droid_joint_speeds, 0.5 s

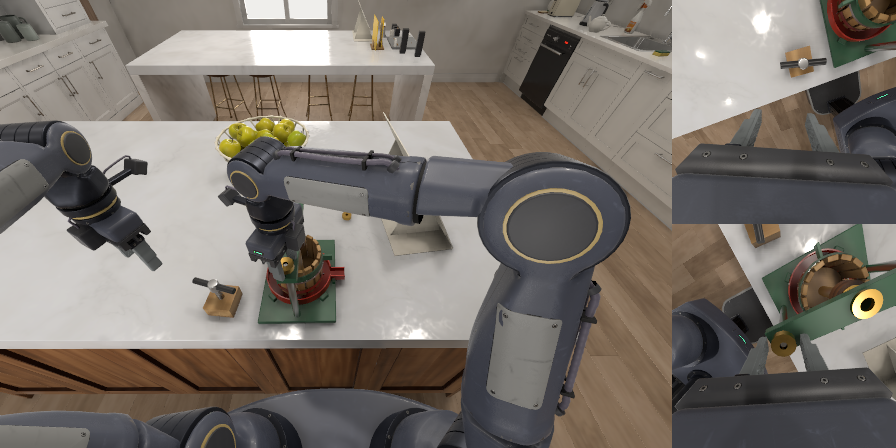R joints -38 37 22 83 -24 81 -5, 353 100 244, 0 0 -100, 94 -34 0, 43. L joints 4 -4 -7 97 -20 83 -35, 348 364 275, 0 0 -100, -44 -90 0, 60. Torso joints 589. Base. Head 0 47. Camera 52 1 682, 68 0 -73, 0 -100 0

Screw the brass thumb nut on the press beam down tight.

[0.27, 0.09, 0.45, 0.00, -0.25, 0.09, -1.99, 0.61, 0.00, 0.00, 0.00, 0.00, 0.00, 0.00, 0.00, 0.46, 0.000, 0.000, 0.000, 0.000, 0.00, 0.00]
